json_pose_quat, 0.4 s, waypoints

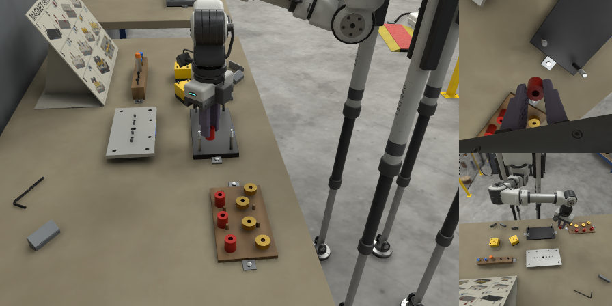R 634 270 107, 0 1 -100, -64 -76 -1, 21. Base. Camera 688 1062 608, -10 -81 -58, -99 11 2
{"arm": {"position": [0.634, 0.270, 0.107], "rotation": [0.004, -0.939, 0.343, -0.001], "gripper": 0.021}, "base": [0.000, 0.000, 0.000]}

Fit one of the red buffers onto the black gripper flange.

{"arm": {"position": [0.647, 0.115, 0.110], "rotation": [0.001, -0.939, 0.343, 0.000], "gripper": 0.000}}
